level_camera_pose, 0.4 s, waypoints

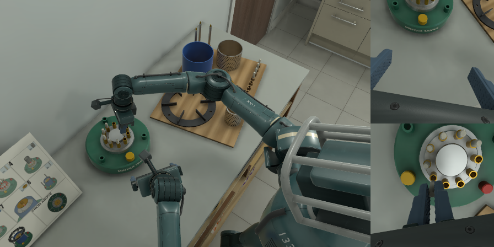R -209 957 669, -13 99 -6, -41 0 91, 8. L -80 867 445, -24 76 61, 93 0 37, 110. Base. Camera 1127, 1 81 59, 100 -2 0
R448739417487599494459500591008 L480717361476576561593500537110 B500500500

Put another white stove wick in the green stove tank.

R448743417486599495459499591000
